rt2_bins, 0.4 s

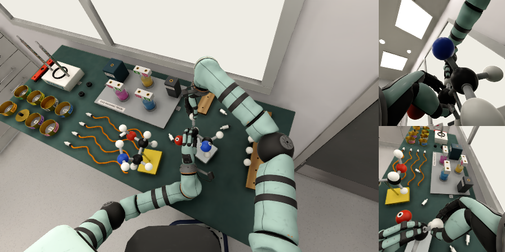R 537 -92 200, -56 6 -83, 75 46 -47, 18, tips 12 22 104, 18 52 105, 3 53 105. L 485 -87 143, 96 -22 -17, -22 -25 -94, 33, tips 13 -16 104, 18 -62 105, 4 -61 105. Base. Camera 148 -155 850, 46 10 -88, -2 -99 -13

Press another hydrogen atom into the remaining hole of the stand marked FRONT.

0 132 128 134 128 128 128 245 128 128 128 128 128 128 128 128 128 128 128 128 128 128 128 199 128 128 128 128 128 128 128 128 128 128 128 128
